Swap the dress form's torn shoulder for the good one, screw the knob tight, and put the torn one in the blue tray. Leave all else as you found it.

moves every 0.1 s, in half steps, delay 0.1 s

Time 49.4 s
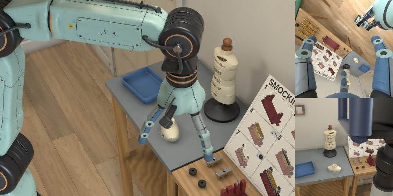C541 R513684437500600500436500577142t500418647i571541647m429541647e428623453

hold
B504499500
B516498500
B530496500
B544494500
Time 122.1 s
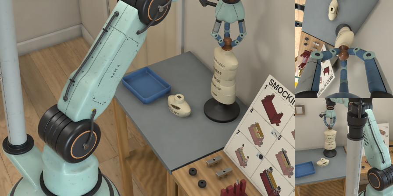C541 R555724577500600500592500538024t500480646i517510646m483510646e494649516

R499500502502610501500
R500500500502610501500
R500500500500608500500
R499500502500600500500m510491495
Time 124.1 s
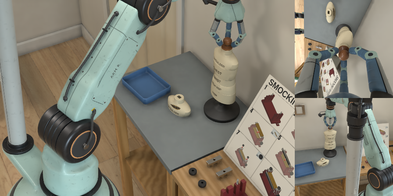C541 R555724577500600500590500543032t500476646i521512646m479512647e494649516

R501500498498400499500
R500500500498400499500
R499500502500398500500
R500500500500398500500
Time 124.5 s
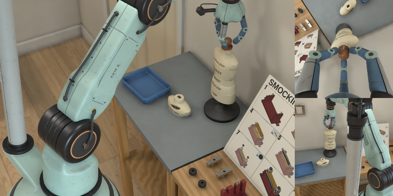C541 R555724577500600500535500594033t500476646i521512646m479512647e494649516

R500500500498398499500
R500500500498400499500
R500500500500400500500
R500500500500398500500
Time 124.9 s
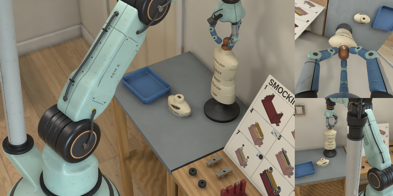C541 R555724577500600500460500592033t500476646i521512646m479512647e494649516

R500500500500400500500t500504500i496498500m505497499
R500500500498400499500
R500500500498406499500t500504500i496498500m505497500
R500500500500442500500t500499500i496498500m499500500
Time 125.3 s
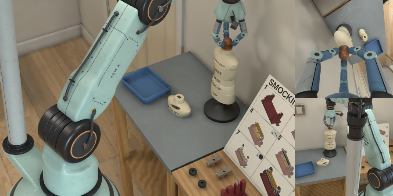C541 R555724577500600500408500538027t500479646i519511647m482510646e494649516

R500500500500480500500t500502499i497498499m503499499
Rt500506497i494495496m507497496
Ri493495496m508496496
hold
hold
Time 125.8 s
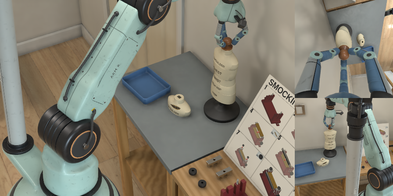C541 R555724577500600500402500522024t500480646i517511646m483509646e494649516

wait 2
R501498498
hold
Ri493495496m507496497
Rt500506498m508496497
R502498501500524500500i492494496
R502498501500568500500
R500498500500598500500i491494496m508494496
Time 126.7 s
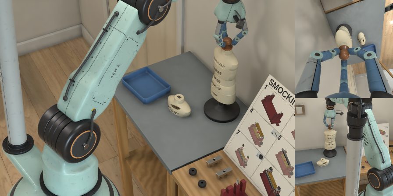C541 R555724577500600500407500537024t500480646i518510646m484510646e494650516

R500498500502608501500t500507497i489494495
R501498498502608501500m508493495
R501498498500606500500i489495495
R500498500500608500500
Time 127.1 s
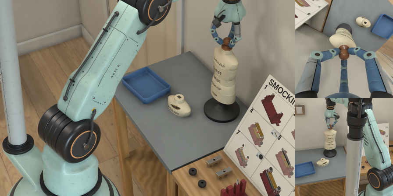C541 R555724577500600500462500593024t500480646i518510646m484510646e494650516

R500498500500610500500
R500498500500608500500
R500498500502608501500
R500498500502608501500
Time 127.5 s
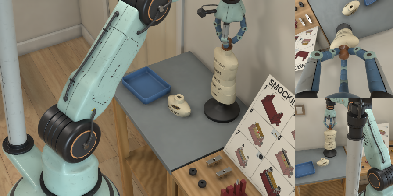C541 R555724577500600500543500590024t500480646i517510646m484510646e494650516

R501498498500608500500
R500498500500610500500
R500498500500608500500
R500498500500610500500
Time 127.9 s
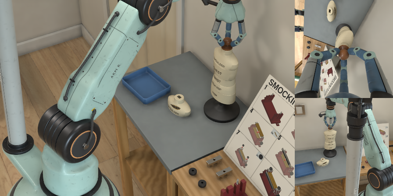C541 R555724577500600500596500528024t500480646i517510646m483509646e494650516

R500498500501608498500
R500500500501608498500
R500498500500610500500
R502498501500584500500
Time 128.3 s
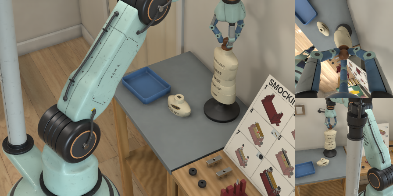C541 R555724577500600500586500449024t500480646i517510646m483509646e494649516

R502500501500540500500
hold
hold
R501498498501492498500t500506498i493497497m507496497
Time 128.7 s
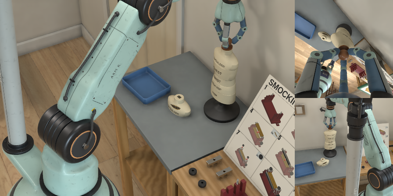C541 R555724577500600500568500427024t500480646i516510646m483509646e494650516

R501498498501482498500t500502499i498499499m502498499
R500498500500466500500t500499500i501500500m499501500
R500500500500450500500t500497500i503501500m498502500
R500500500500428500500t500498500
